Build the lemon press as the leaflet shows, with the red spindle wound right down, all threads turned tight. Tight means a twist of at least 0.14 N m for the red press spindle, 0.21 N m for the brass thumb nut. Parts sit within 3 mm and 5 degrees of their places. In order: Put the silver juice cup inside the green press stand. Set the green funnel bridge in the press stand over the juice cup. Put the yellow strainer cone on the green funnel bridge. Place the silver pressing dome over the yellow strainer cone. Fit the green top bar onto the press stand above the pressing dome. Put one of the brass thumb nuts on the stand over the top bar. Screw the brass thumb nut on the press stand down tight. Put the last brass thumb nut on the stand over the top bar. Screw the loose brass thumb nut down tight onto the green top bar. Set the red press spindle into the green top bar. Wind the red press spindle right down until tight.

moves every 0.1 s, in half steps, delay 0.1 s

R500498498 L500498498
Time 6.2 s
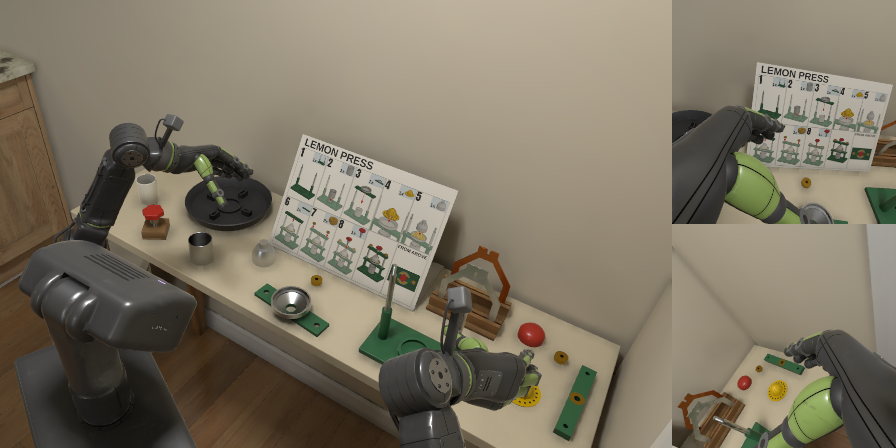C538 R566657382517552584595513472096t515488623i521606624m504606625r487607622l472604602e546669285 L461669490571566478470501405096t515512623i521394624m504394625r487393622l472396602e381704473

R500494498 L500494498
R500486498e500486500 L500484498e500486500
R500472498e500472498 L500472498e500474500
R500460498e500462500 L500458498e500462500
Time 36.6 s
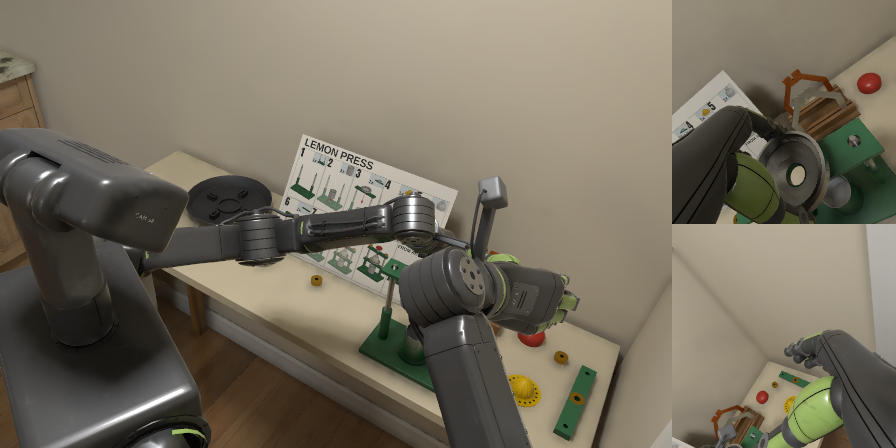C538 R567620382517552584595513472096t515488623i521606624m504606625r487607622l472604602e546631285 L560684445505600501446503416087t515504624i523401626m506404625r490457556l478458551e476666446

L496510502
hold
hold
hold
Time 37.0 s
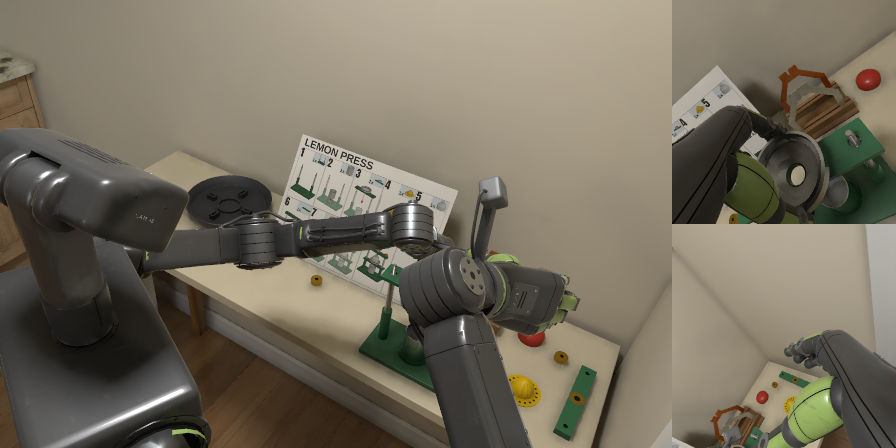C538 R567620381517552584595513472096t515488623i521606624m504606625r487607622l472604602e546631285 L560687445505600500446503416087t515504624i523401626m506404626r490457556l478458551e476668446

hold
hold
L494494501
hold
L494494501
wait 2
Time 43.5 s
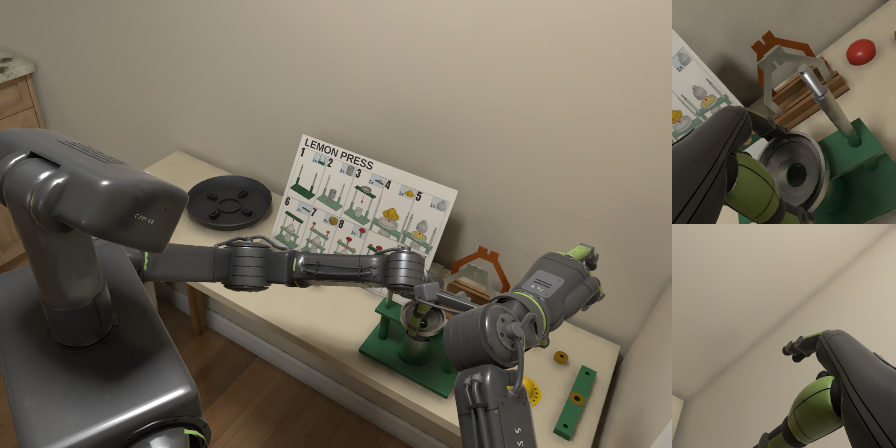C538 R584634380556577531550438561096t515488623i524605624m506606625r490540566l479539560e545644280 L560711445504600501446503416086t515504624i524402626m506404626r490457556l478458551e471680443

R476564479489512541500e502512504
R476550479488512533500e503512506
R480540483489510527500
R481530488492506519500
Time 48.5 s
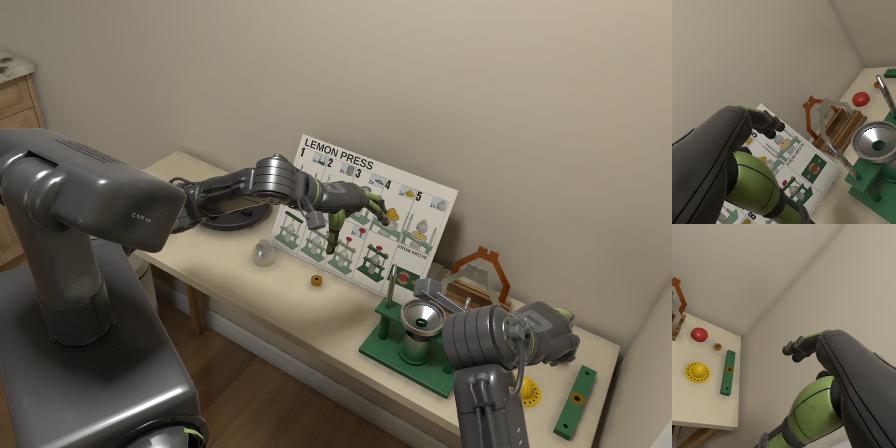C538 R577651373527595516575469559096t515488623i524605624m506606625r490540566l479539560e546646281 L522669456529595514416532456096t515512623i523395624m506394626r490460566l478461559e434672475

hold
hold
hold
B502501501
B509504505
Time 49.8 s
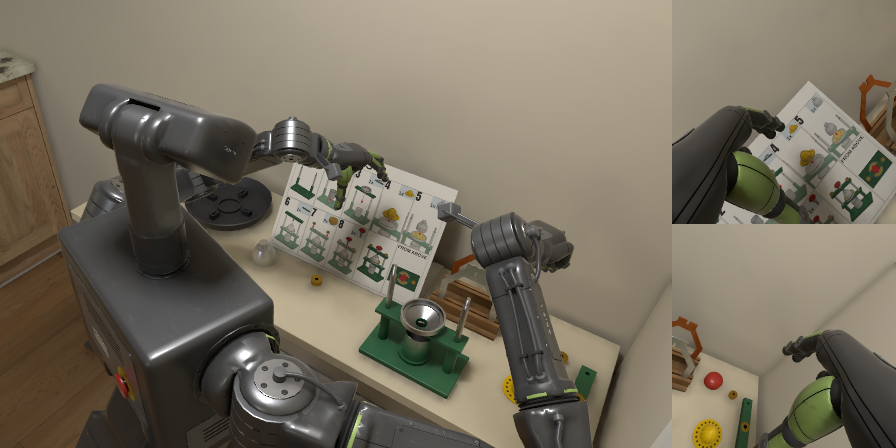C538 R590652421525595519567469568096t515488623i524605624m506606625r490540566l479539560e568646322 L526669496527595516422532447096t515512623i523395624m506394626r490460566l478461559e435672501

B531515518
B520510512
B509505506
hold
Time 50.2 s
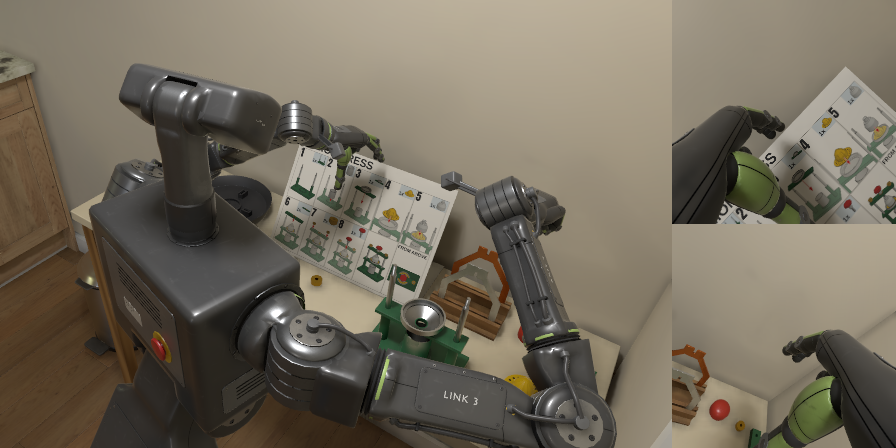C538 R593652440524595520564469571096t515488623i524605624m506606625r490540566l479539560e577646342 L525669512526595517424532443096t515512623i523395624m506394626r490460566l478461559e434672515

hold
hold
hold
hold
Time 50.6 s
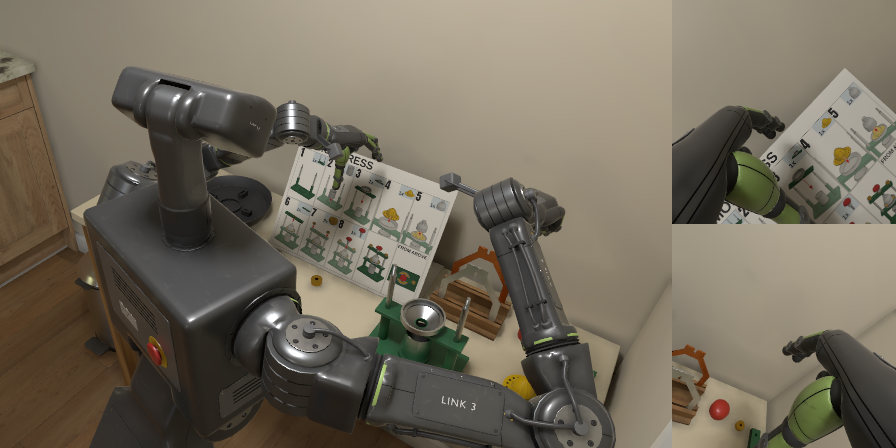C538 R592651438524595521563468571096t515488623i524605624m506606625r490540566l479539560e577646343 L525668510526595518424532443096t515512623i523395624m506394626r490460566l478461559e434672515

hold
hold
hold
hold
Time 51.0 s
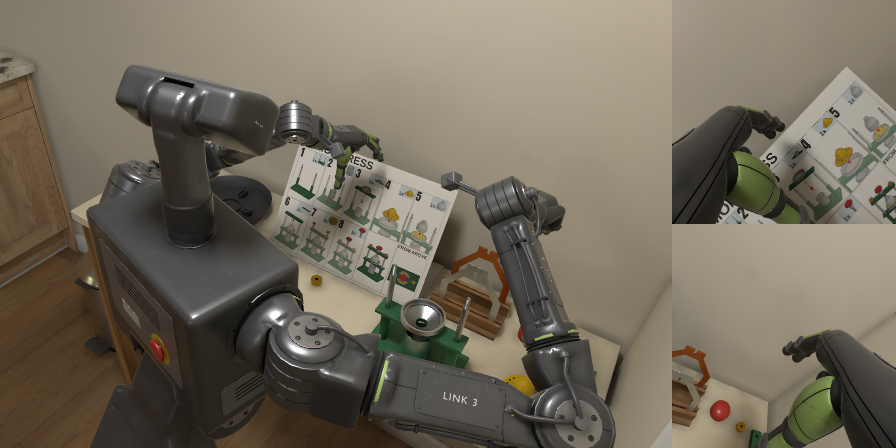C538 R593651439524595520563469571096t515488623i524605624m506606625r490540566l479539560e577646343 L525669511526595518424532443096t515512623i523395624m506394626r490460566l478461559e434672515

hold
hold
hold
hold
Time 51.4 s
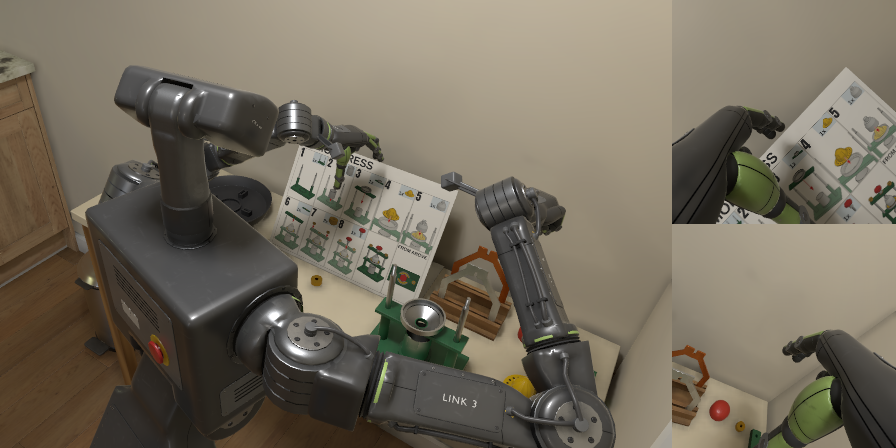C538 R593651439524595520563469571096t515488623i524605624m506606625r490540566l479539560e577646343 L525669511526595518424532443096t515512623i523395624m506394626r490460566l478461559e434672515

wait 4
R498498500
hold
hold
R505520495498500502500t500509501i500488501m500491500
R511546491t500512501i500485501m500488500
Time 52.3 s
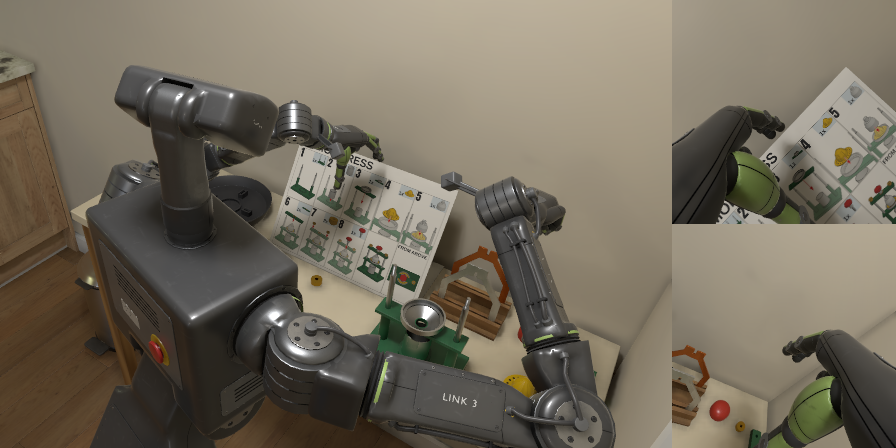C538 R593651439524595520563469571096t515488623i524605624m506606625r490540566l479539560e577646343 L525669511526595518424532443096t515512623i523395624m506394626r490460566l478461559e434672515

R520572488498500500500t500513501i500487500m500488500
R524588485t500512500i500490500m500488500
R526600483498500498500t500506500i500495500m500489500
R528600483498500496500t500505500i500496500m500495500
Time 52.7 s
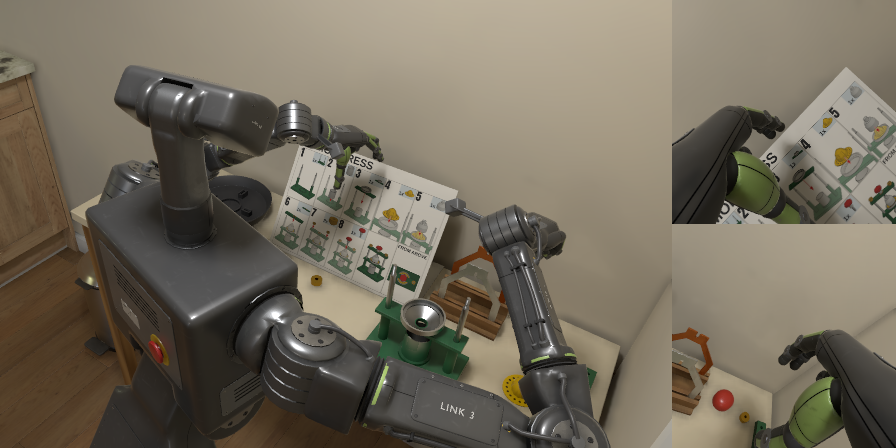C538 R597666437523595519564470571072t515503624i524588625m506592625r490540566l479539560e575651337 L525669511526595518424532443096t515512623i523395624m506394626r490460566l478461559e434672515

R528600483t500502500i500499500m501500500
R526600483t500509500i500496500m500497500r500500499l500500499e485520472
R526602483498500498500t500503500i500499500m500498500r500501500
R528600485t500508500i500496500m500495500r500500499
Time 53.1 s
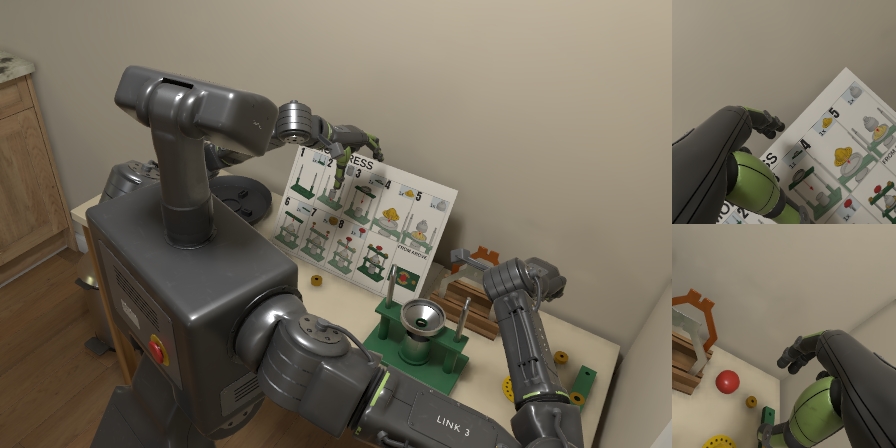C538 R603688433525595518563470572062t515509624i524584625m507586625r490540566l479539560e572657330 L525669511526595518424532443096t515512623i523395624m506394626r490460566l478461559e434672515

R528600485498502502500t500498500i500501500m500500499r500500501
R526598485495500505500m500501500
R526594487488500513500l500500501
R525588489483500522500
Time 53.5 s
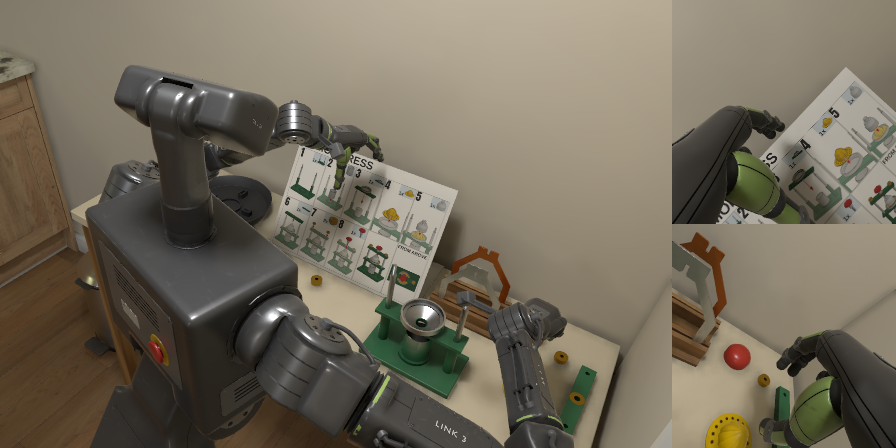C538 R609710430524596516564473572057t515511624i524583625m506584625r490540566l479539559e570662329 L525669511526595518424532443096t515512623i523395624m506394626r490460566l478461559e434672515

R521570492483500526500
R515550496485500526500e514500536
R508534499487500521500
R504526498490500513500
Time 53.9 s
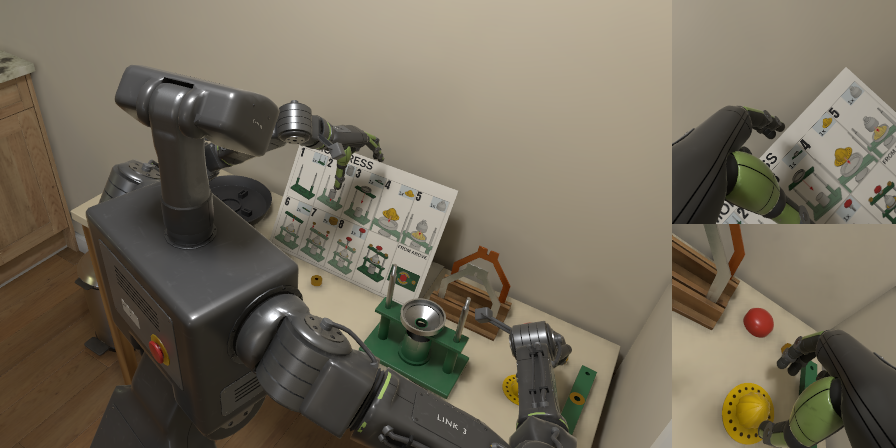C538 R614726427506600504567493574060t515510624i524584625m506585625r490540566l479539560e572665335 L525669511526595518424532443096t515512623i523395624m506394626r490460566l478461559e434672515

R500514500
hold
hold
hold
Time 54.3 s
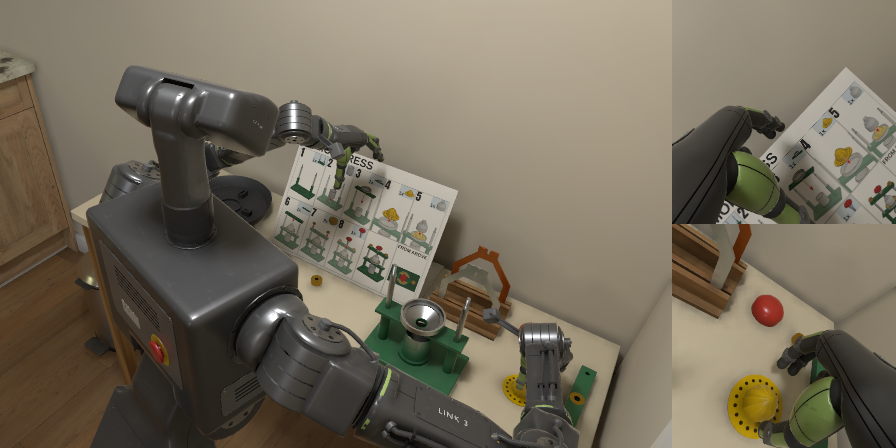C538 R614730427500600500567500574060t515510624i524584625m506585625r490540566l479539560e573666339 L525669511526595518424532443096t515512623i523395624m506394626r490460566l478461559e434672515

hold
R496512498t500501500i500499500m500499500
R495526495500500502500
R497534496
R498532498
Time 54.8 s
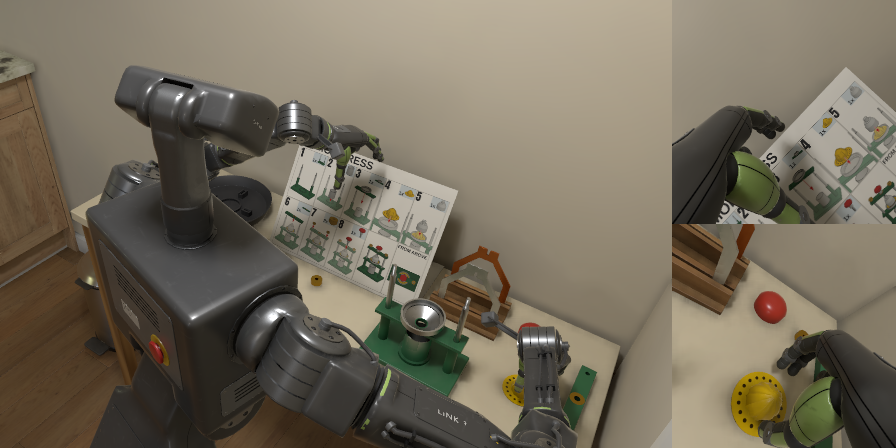C538 R614733427499600500567501574059t515510624i524583625m506584625r490540566l479539560e573667339 L525669511526595518424532443096t515512623i523395624m506394626r490460566l478461559e434672515

R496530500
R498524500
R498514500
hold
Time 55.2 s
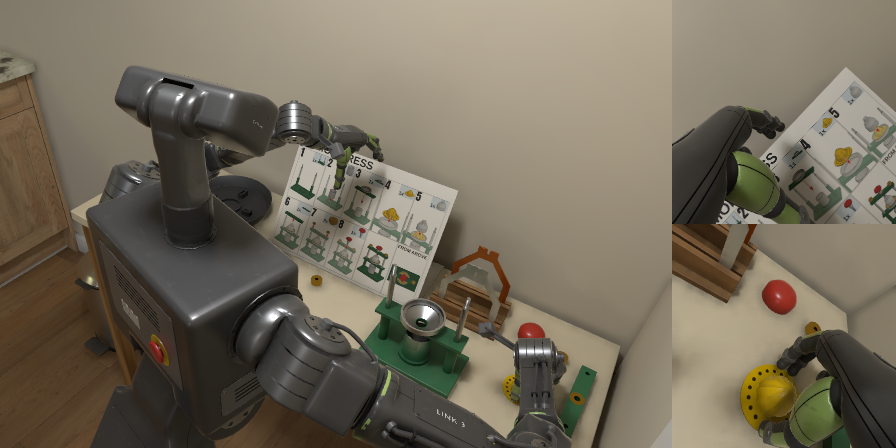C538 R614740426499600500567501574058t515510624i524583625m506584625r490540566l479539560e572670340 L525669511526595518424532443096t515512623i523395624m506394626r490460566l478461559e434672515

hold
hold
Rt500505500i500495500m500495500
hold
Ri500495500m500495500
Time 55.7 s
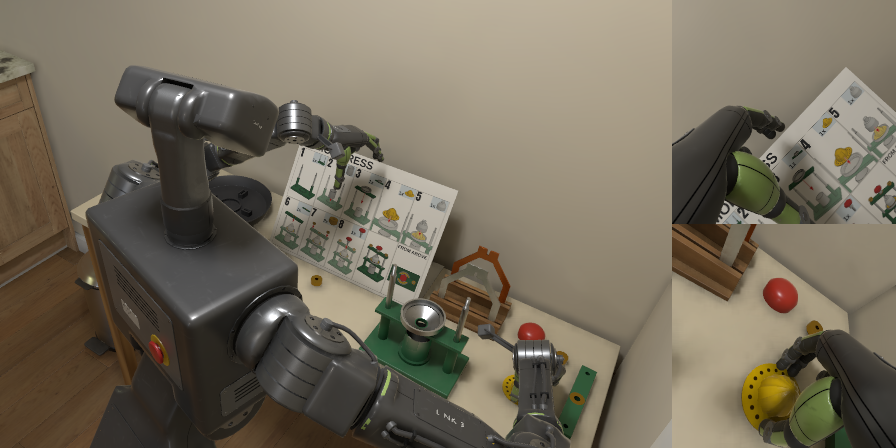C538 R614741427499600500567501574053t515513624i524581625m506581625r490540566l479539560e572670340 L525669511526595518424532443096t515512623i523395624m506394626r490460566l478461559e434672515

Rt500504500i500495500m500495500
Rt500504500i500495500m500495500
Rt500504500i500495500m500495500
Rt500499500i500495500m500495500
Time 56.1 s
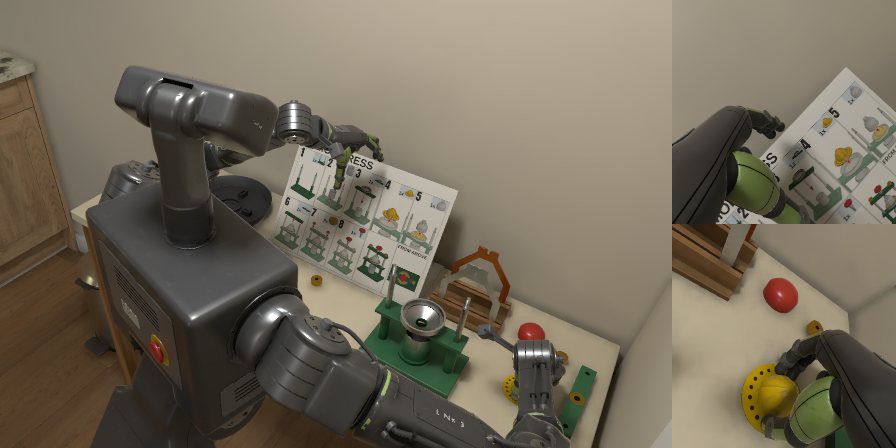C538 R614741427499600500567501574043t515516625i524575625m506575625r490540566l479539560e572670340 L525669511526595518424532443096t515512623i523395624m506394626r490460566l478461559e434672515

Ri500498500m500495500
Rt500504500m500499500r500500499l500500499
Rt501511498i499498499m500500499r500500498l500500498
Rt501516498i499496499m500498499r500500497l501500497
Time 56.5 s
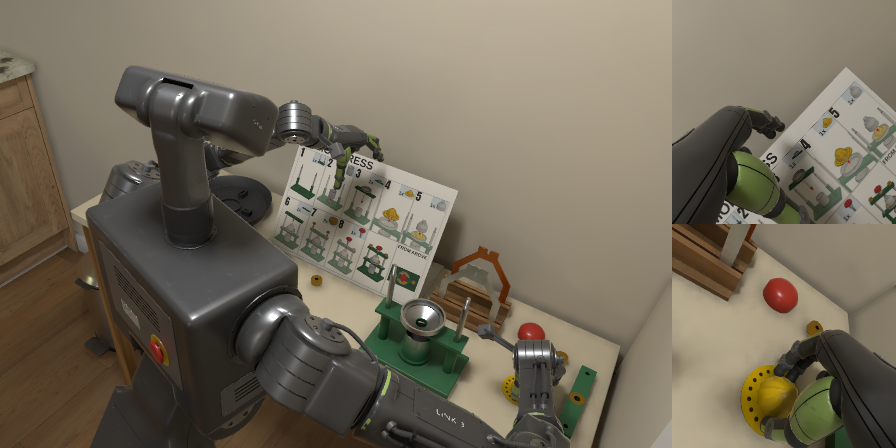C538 R614741427499600500567501574042t515515625i524572626m506573625r490540566l478539559e572670340 L525669511526595518424532443096t515512623i523395624m506394626r490460566l478461559e434672515

Rt501513498m500496499r500500497
Ri499493499m500494499r500500497l501501497
Rr500500497
Rr500500497l500500498
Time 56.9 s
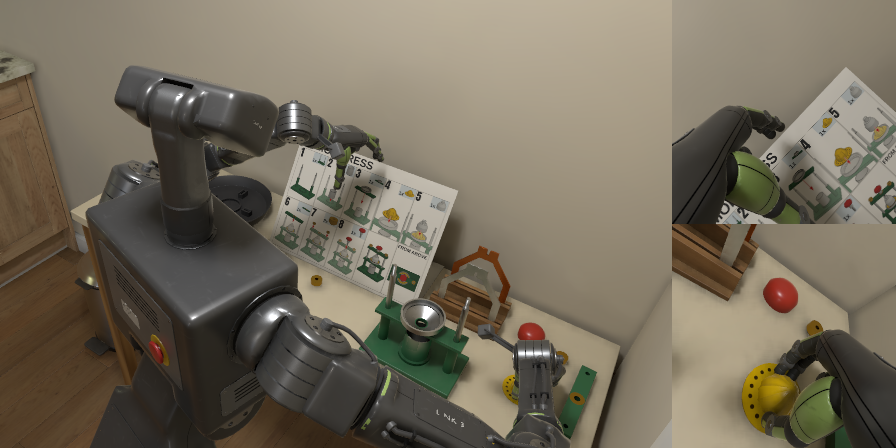C538 R614741427499600500567501574040t516518624i524573625m506574625r490540562l479540556e572670340 L525669511526595518424532443096t515512623i523395624m506394626r490460566l478461559e434672515

Rt500511498r500500497l500500498
hold
R498500498i500493499r500501497l500501498
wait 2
Ri499494499r500501499l500501498
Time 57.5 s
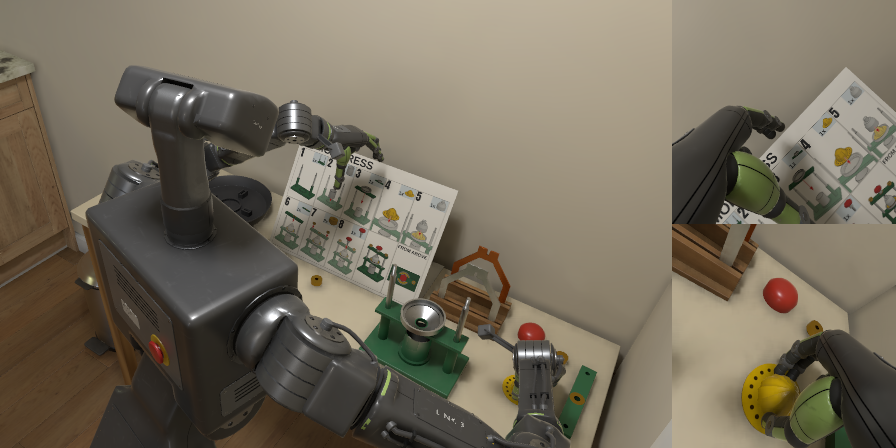C538 R614741426499600500567501574040t515518624i524573625m506573625r490541558l478541552e572670340 L525669511526595518424532443096t515512623i523395624m506394626r490460566l478461559e434672515

hold
hold
Rr499501499
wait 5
R504476502500502496500
R511452507503506492500
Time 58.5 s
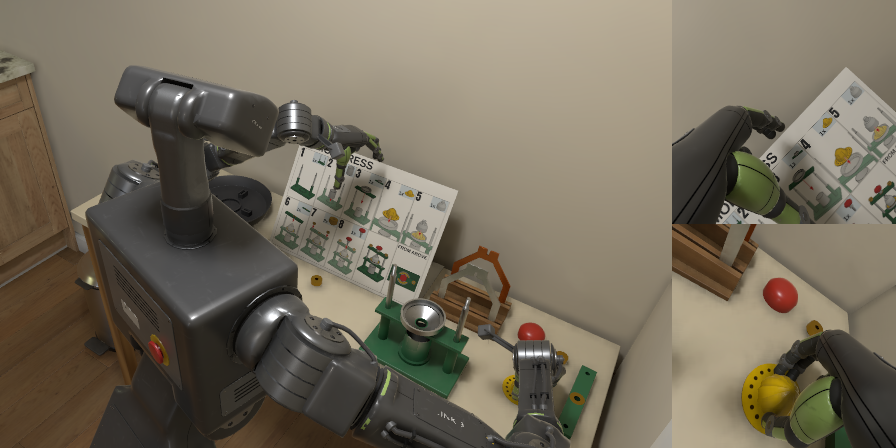C538 R614740426499600500567501574040t515518624i524573625m506573625r490542556l478542551e572670340 L525669511526595518424532443096t515512623i523395624m506394626r490460566l478461559e434672515

R522430517510510485500
R528424521515512480500
R525416527517514476500
R517412528517516478500
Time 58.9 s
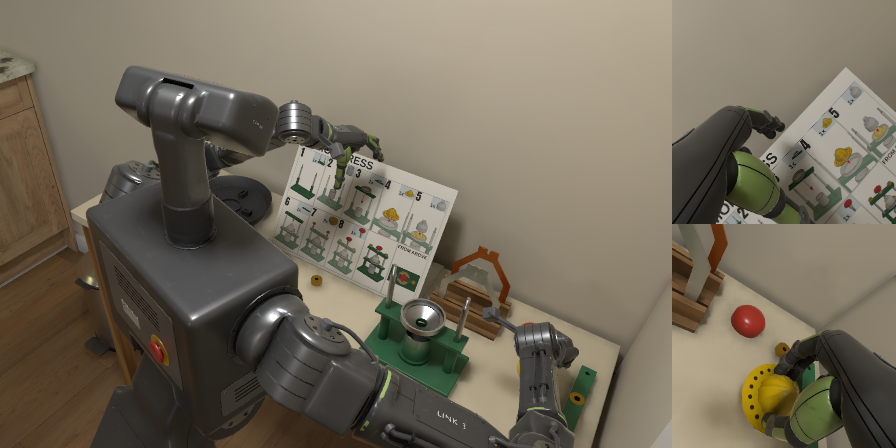C538 R620726430512599507572487569040t515518624i524573625m506573625r490542556l478542551e572668339 L525669511526595518424532443096t515512623i523395624m506394626r490460566l478461559e434672515

R503408529516518482500e505492509
R487408529516520488500e507490513
R466414530515522494500e508494521
R446428530512524501500e508500531
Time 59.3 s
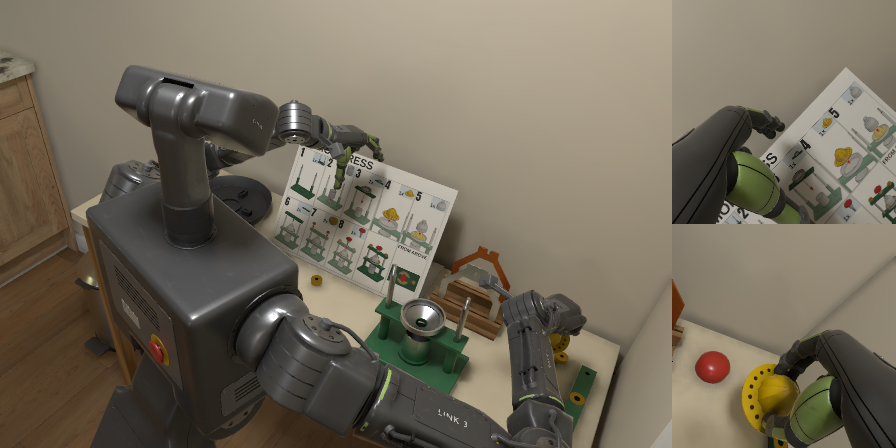C538 R620707437525596516578471555040t515518624i524573625m506573625r490542556l478542551e573666340 L525669511526595518424532443096t515512623i523395624m506394626r490460566l478461559e434672515

R430440530509524505500e509502541
R422450529509524509500
R418456530509524511500
R414460530507524511500
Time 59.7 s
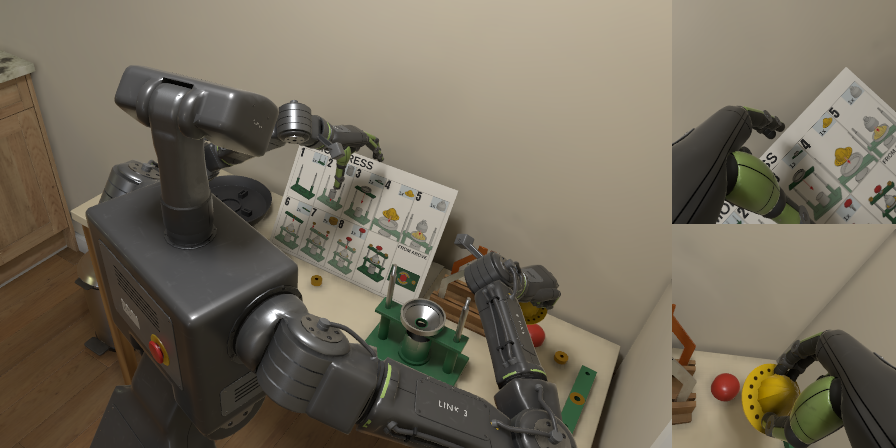C538 R606695444524595519588471538040t515518624i524573625m506573625r490542556l478542551e575666347 L525669511526595518424532443096t515512623i523395624m506394626r490460566l478461559e434672515

R412462530507524511500
R412466528507524511500
R411476524502524514500
R407488517498522516500e490506587
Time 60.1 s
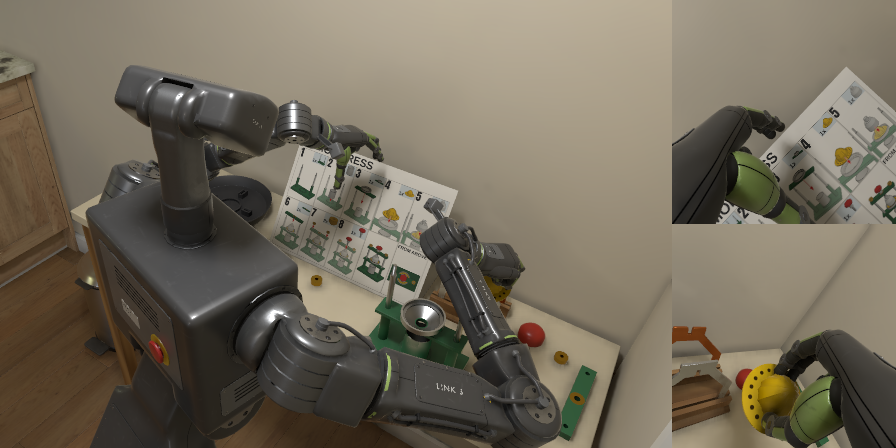C538 R588688450520596520595476520040t515518624i524573625m506573625r490542556l478542551e575669362 L525669511526595518424532443096t515512623i523395624m506394626r490460566l478461559e434672515

R406508511494520517500e497474576
R411526502490518519500e511426558
R429542489486516518500e511422542
R448552482482514516500e504448531
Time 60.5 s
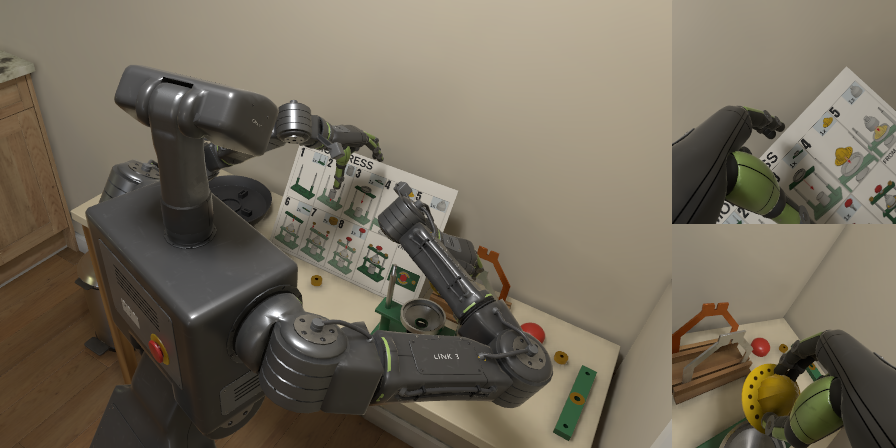C538 R569691452511598514599488506040t515518624i524573625m506573625r490542556l478542551e575663378 L525669511526595518424532443096t515512623i523395624m506394626r490460566l478461559e434672515

R462554477482512516500e499474522
R473548477484510512500e498486516
R482540480489508509500e499488510
R488532486493506505500e499490508
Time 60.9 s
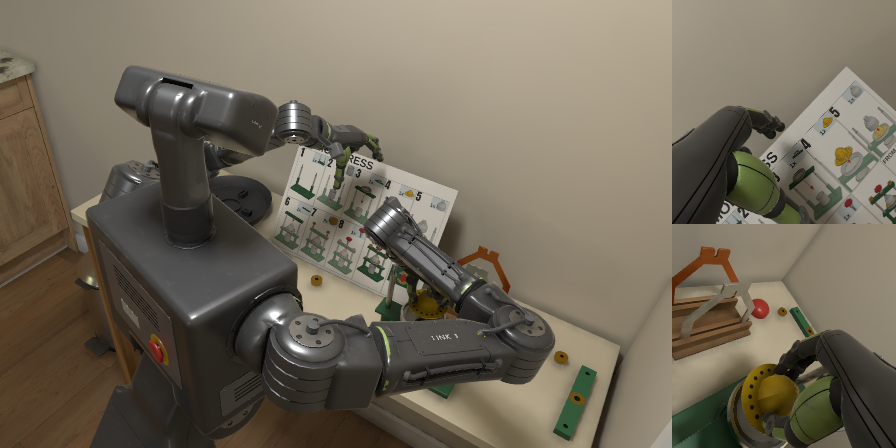C538 R561702447502600501600498498040t515518624i524573625m506573625r490542556l478542551e575656383 L525669511526595518424532443096t515512623i523395624m506394626r490460566l478461559e434672515

R495518493e500494504
R498504496498500502500
hold
R498498498
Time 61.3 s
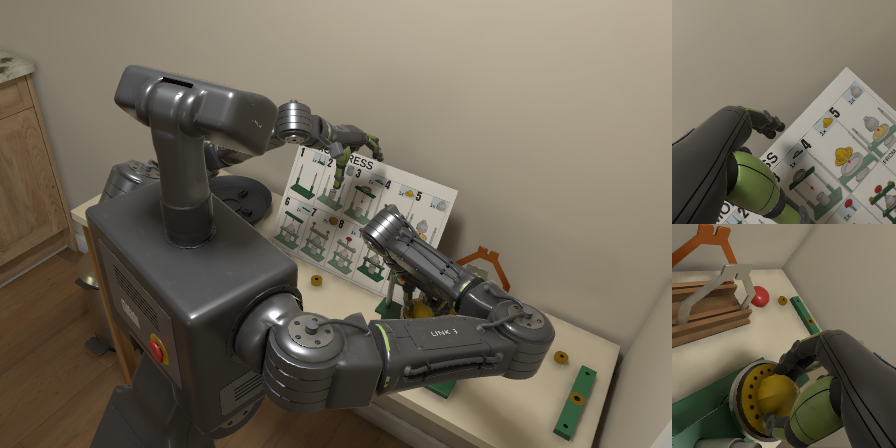C538 R560705446500600499600500496040t515518624i524573625m506573625r490542556l478542551e575654384 L525669511526595518424532443096t515512623i523395624m506394626r490460566l478461559e434672515

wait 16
R500506498
R500512500500502500500e500496504
R500516498e499490506
R498512498e499488506
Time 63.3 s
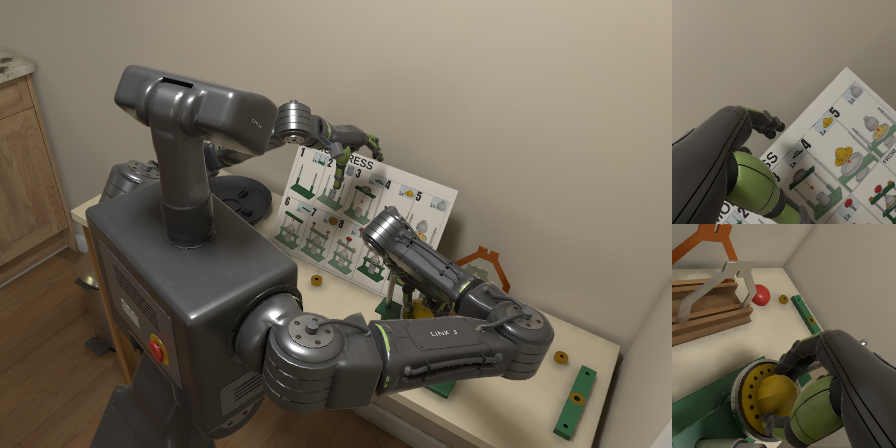C538 R560707446500600499600500496040t515518624i524573625m506573625r490542556l478542551e575655384 L525669511526595518424532443096t515512623i523395624m506394626r490460566l478461559e434672515

R498508498
hold
hold
hold
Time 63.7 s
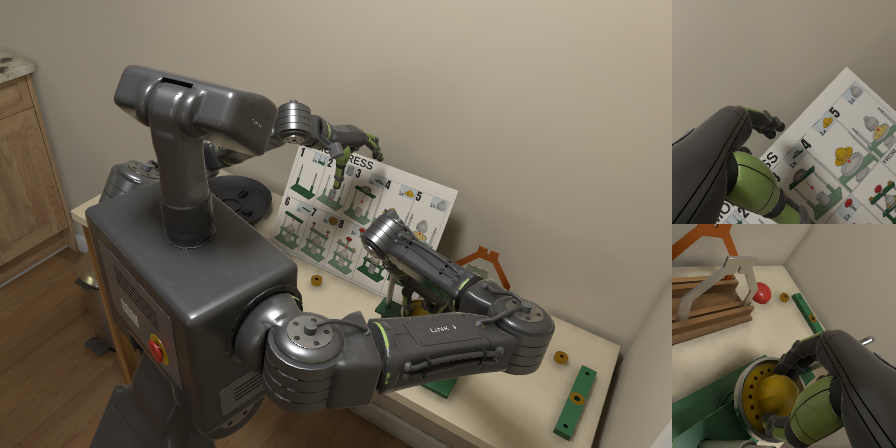C538 R560709446500600499600500495040t515518624i524573625m506573625r490542556l478542551e575653384 L525669511526595518424532443096t515512623i523395624m506394626r490460566l478461559e434672515

hold
hold
hold
hold
hold
hold
Rm500494498r500501500
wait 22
Rt501508499i500496499m500496499 L484512500500504502500t500489502i500510502m500506500
Rt500502500i500499500m500499500 L468528502500510504500t500484502i500517502m500511500
Rt500499500i500502500m500501500 L451546508501514506500m500511500
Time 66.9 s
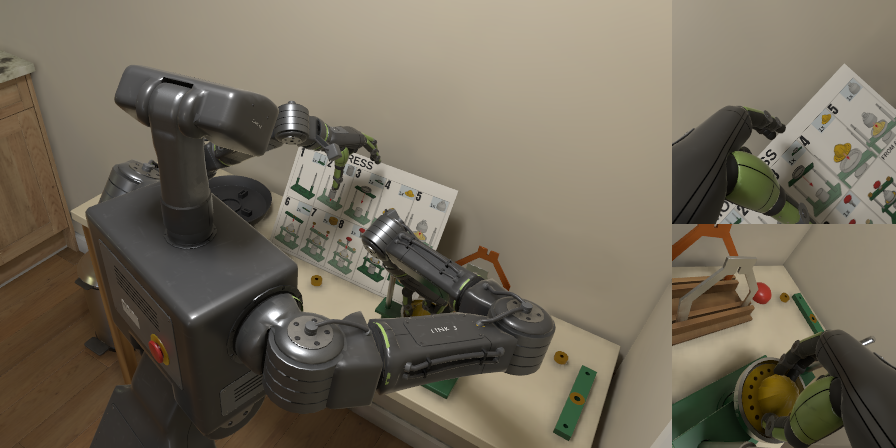C538 R560709446500600499600500495040t515518624i524572625m506573625r490543556l478542551e575653384 L523671511526595517423531444094t515507624i523400625m506398626r490460566l478461559e433673515

R498498498t500497500i500504500m500504500 L440560511505518509500i501510499m501511499
R498478498t500495500i500507500m500506500e502478502 L434566516507520511500i501509499m501511499
R498454498500498500500t500494500i500508500m500507500r500500503l500499501e504452502 L433568518507522511500t499499498i500511500m500512500
R500442498505494495500t500497500i500505500r500497506l501498505e504436498 L432566516505522509500t499493499i500507500m500512500
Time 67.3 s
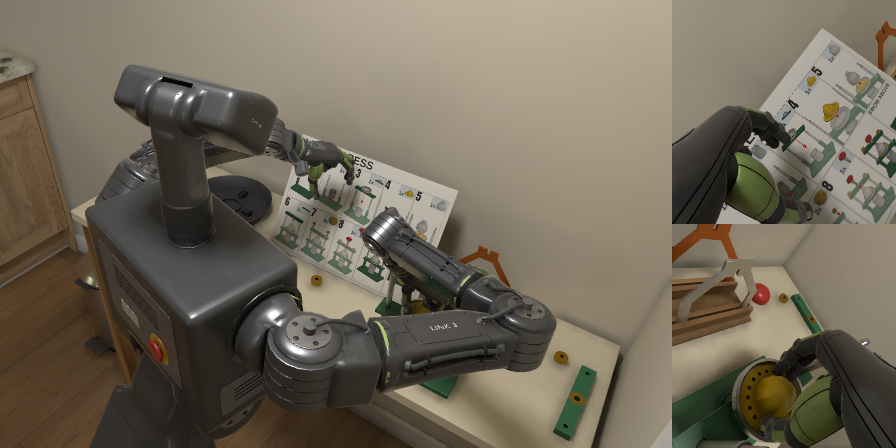C538 R560706446500600499600500495049t515514624i524578625m506578625r490543556l478542551e576651384 L510684515522596517414527457066t516496625i524417625m507413625r490460566l478461559e413674514

R504442497507488491500m500502500r500499504l500498504e506434487 L430566512505520509500t500490499i500505500m500511500
R515442496510480485500t500501500r500497504l501499506e505430474 L428564510505520509500t500489500i500504500m500505500e400440476
R527444495512474483500r500498503e507436457 L429564506503522510500t501500500i500501500m500501500
R541448497510470483500r500499503l501499504e509456445 L429562504503522510500t500491499i499507499m500505499r500499498l500500499
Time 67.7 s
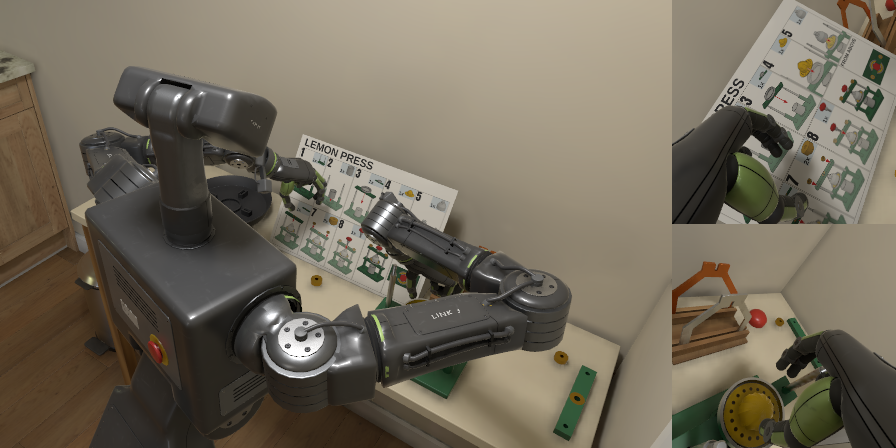C538 R562694446508600505599492507054t515512624i524581625m506581625r490540562l478540557e577637382 L495699518518597517407522471046t515485624i524424625m506424625r490460566l478461559e390666509

R553454498506466485500r500500502l500500502e508474434 L430566500501522512500t500496500i500502500m500502500r500499500l500501500
R560456501502466486500l500500501e508488430 L432564500494520513500
R564458500500466486500r500501502e507500428 L436562498486520516500t500490499i500504500m500504499r500500499l501500500
R568460502500466486500e502496432 L449552502482518518500t500499500i500499500m500499500r500501500l501500500
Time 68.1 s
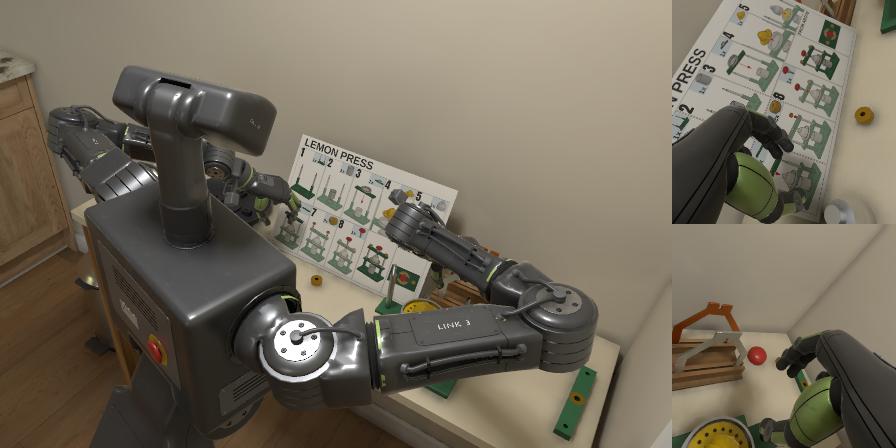C538 R574684447516598511593481530054t515512624i524581625m506581625r490540565l479539559e578630368 L479713518511599512402513486040t515481624i524427625m506426625r490459566l478461559e378650504

R570462502499464488500 L466546502482514516500t500501500
R572462501497464488500 L482536500486510512500r500500501
R573464499498466486500 L490526499491508509500
R571466498500466486500 L496514498
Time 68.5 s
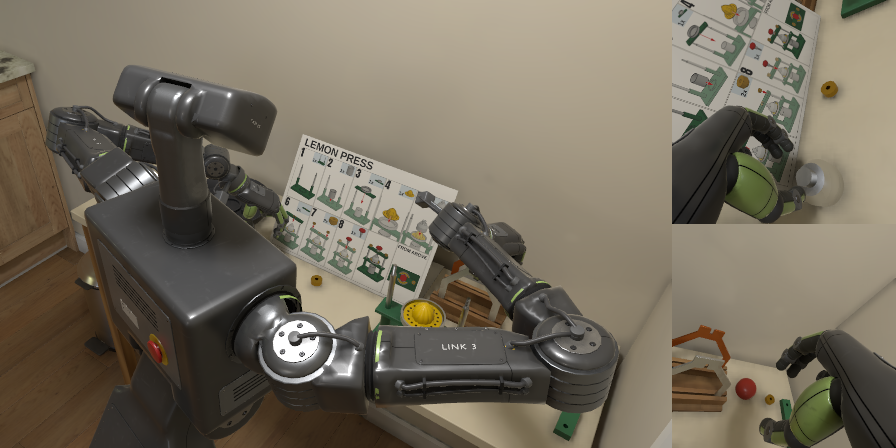C538 R589676448522596515580474554054t515512624i524581625m506581625r490540566l479539559e578630354 L472723518501600500400501495039t515480624i524426625m506426625r490460566l479461559e377650504

R564466500501468488500
R551472498501474490500
R534482498503482494500
R518490498
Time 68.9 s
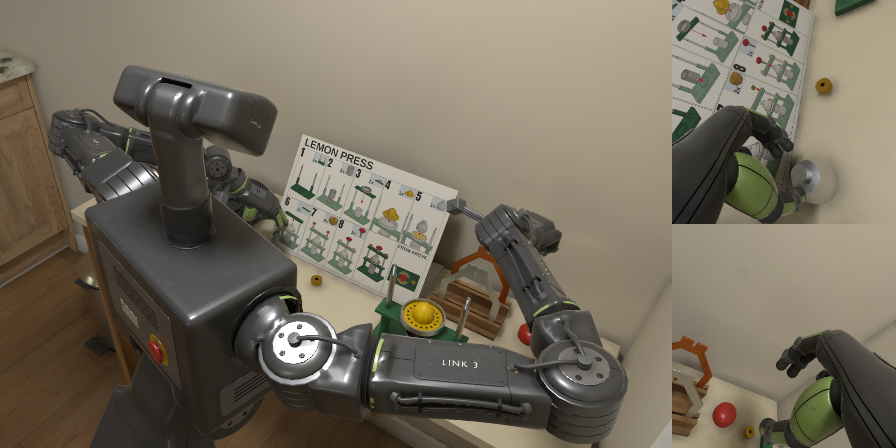C538 R602670448525595520565468569054t515512624i524581625m506581625r490540566l479539559e577630345 L472724518500600499400500496040t515480624i524426625m506425625r490460566l479461559e378652504

hold
R498498500500500498500
hold
R498498498500500500500
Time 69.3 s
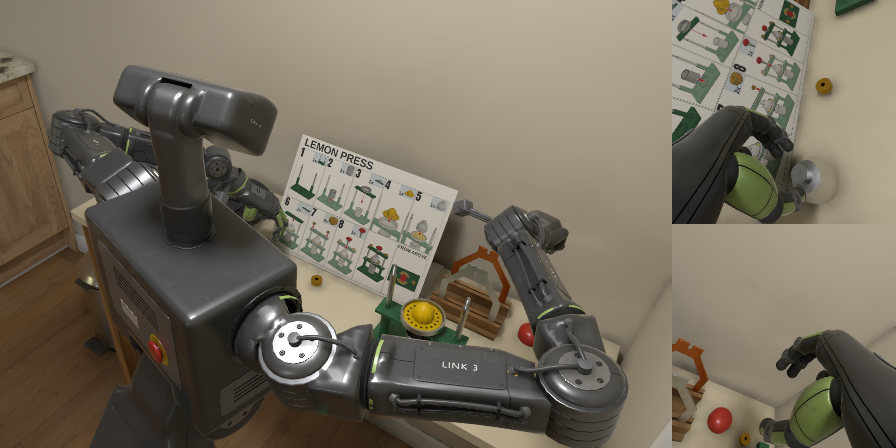C538 R603670449526594521563467570054t515512624i524581625m506581625r490540566l479539559e577631344 L472724518500600499400500496040t515480624i524426625m506425625r490460566l479461559e378652504

hold
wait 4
R498500496 L500498498
hold
hold
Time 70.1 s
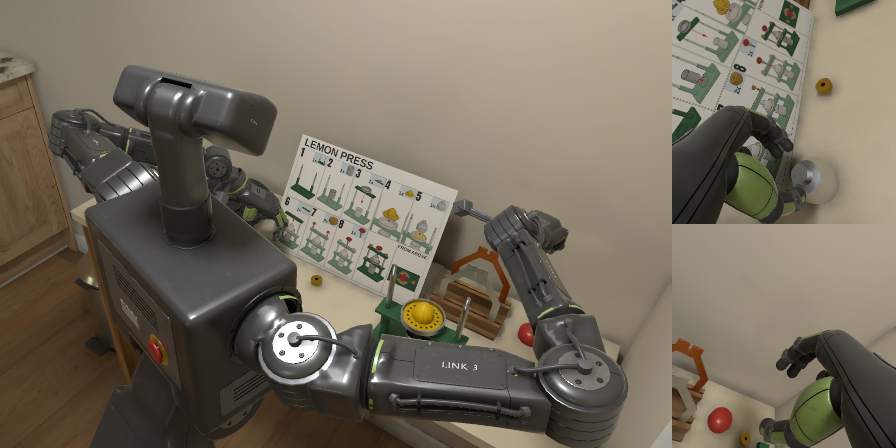C538 R603670448526594521563467570054t515512624i524581625m506581625r490540566l479539559e577631344 L472724518500600499400500496040t515480624i524426625m506425625r490460566l479461559e378652504

hold
L498512496t500496500i500501500m500501500
L498526496t501484497i499507499m500507498r500500498l500499498
L498530496498498500500t500494500i500502500m500502500r500500499l500499500
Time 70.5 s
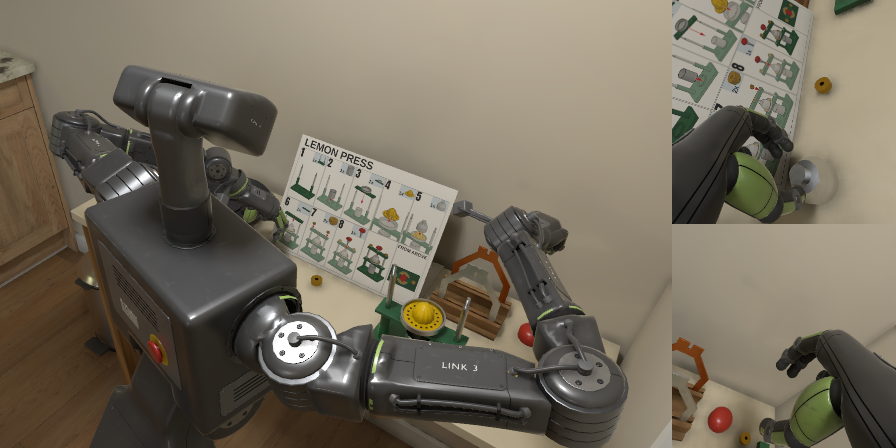C538 R603670448526594521563467570054t515512624i524581625m506581625r490540566l479539559e577631344 L472726518500600499400500496037t515478624i524426625m506426625r490460566l479461559e378652504

L498524498t501483496i499509498m499508498r500500498l500500499
L498514496t500500501i500501500m500500501r500500501l500500501
Lt499508501i501499501
L498498498t499513503l500500501
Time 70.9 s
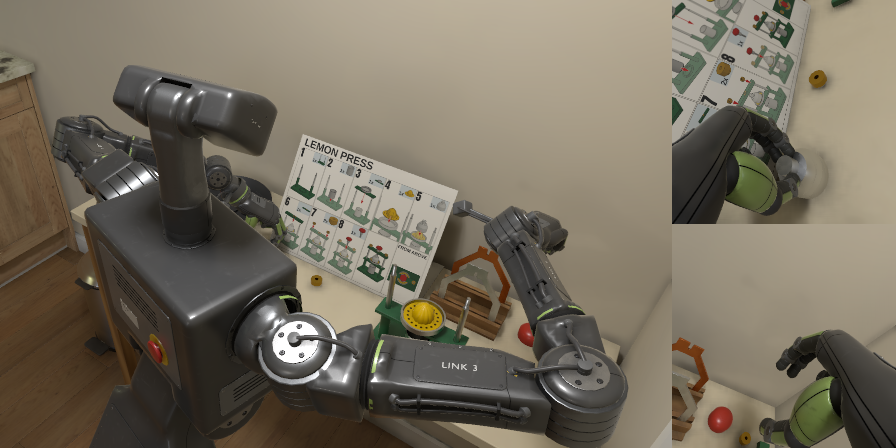C538 R603670448526594521563467570054t515512624i524581625m506581625r490540566l479539559e577631344 L472731518500600499400500495020t516467623i523433624m506431624r490460565l479461559e379655505

Lt500508501m500499501
L498494500t500506500i500495500m500495500
L500476498
L500458498m500497500
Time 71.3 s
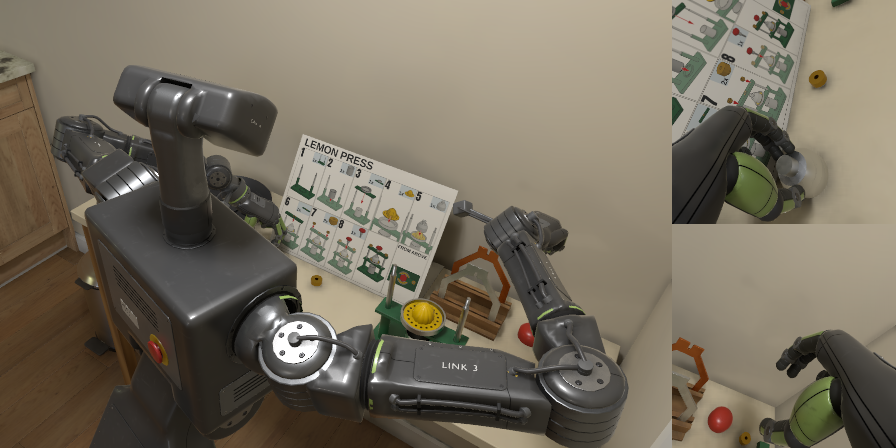C538 R603670448526594521563467570054t515512624i524581625m506581625r490540566l479539559e577631344 L472730518500600498400500495037t515479624i524428625m506427625r490460566l479461559e379655504

L504464498502502500500i500499500
L508480499
L508492499
hold
